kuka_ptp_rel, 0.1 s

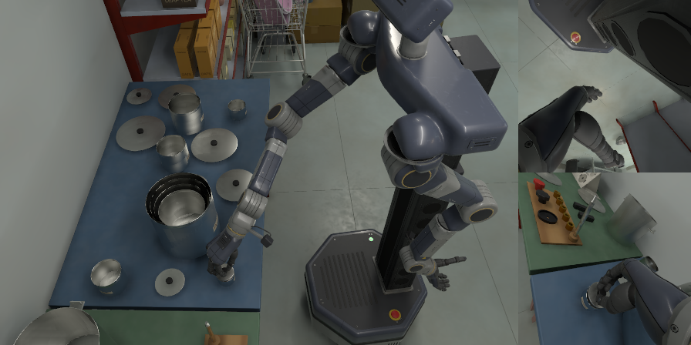R joints -19 56 -68 46 23 -45 43, 551 210 884, 9 5 -99, 84 54 10, 10, tips 15 34 124, 24 56 126, 6 61 125, -10 43 56, -22 42 51. L joints 0 -42 0 60 0 -59 0, -209 194 645, -98 -1 -19, -19 0 98, 96, tips 15 21 118, 21 -115 119, 4 -115 120, -13 -116 117, -28 -113 96. Torso joints 665. Base. Camera 437 828 2051, -2 -64 -77, -99 11 -7

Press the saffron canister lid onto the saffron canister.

R: PTP_REL {A1 -0.18, A2 -0.24, A3 -0.01, A4 -0.35, A5 -0.25, A6 0.38, A7 0.18}
R: GRIP(0.0)
